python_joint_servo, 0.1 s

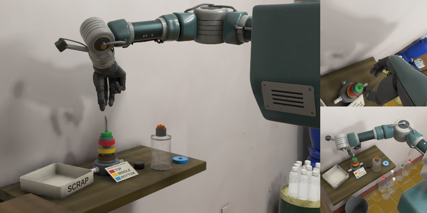R joints 97 -4 -98 70 -114 108 -57, 593 94 201, 4 -3 -100, 60 -80 5, 40, tips 15 19 124, 23 75 125, 7 75 125, -10 40 66, -21 39 60. Torso joints 732. Base. Camera -334 798 412, 70 -69 -19, -70 -71 0
arm.servo_j([1.686, -0.063, -1.706, 1.229, -1.993, 1.877, -0.993])
arm.gripper.move(0.040)
arm.move_thumb(0.015, 0.019, 0.124)
arm.move_index(0.023, 0.075, 0.125)
arm.move_middle(0.007, 0.075, 0.125)
arm.move_ring(-0.010, 0.040, 0.066)
arm.move_little(-0.021, 0.039, 0.060)
torso.move(0.732)
base.move(0.000, 0.000, 0.000)

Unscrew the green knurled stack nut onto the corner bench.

arm.servo_j([1.683, -0.065, -1.708, 1.226, -1.995, 1.874, -0.994])
arm.move_ring(-0.010, 0.041, 0.066)
arm.move_little(-0.021, 0.039, 0.059)
